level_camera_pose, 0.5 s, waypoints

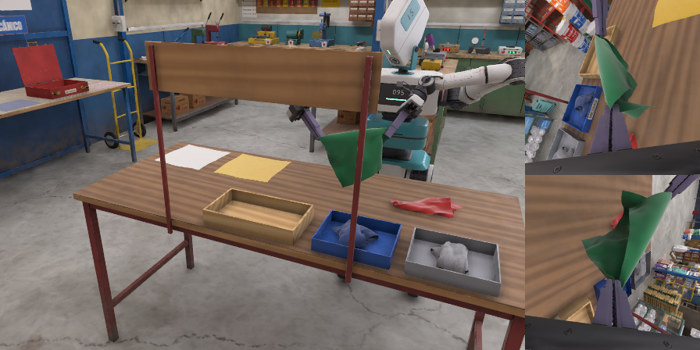R 217 473 1495, 51 67 -55, 43 -75 -51, 3. L 480 474 1514, -63 65 -42, -4 51 86, 2. Base. Camera 1523, 0 39 92, 100 0 0
R554618624551567445543425449003 L620618629437565458496551586002 B500500500

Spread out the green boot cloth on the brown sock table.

R553630635552568448546427450005 L619630639436569467496540591001
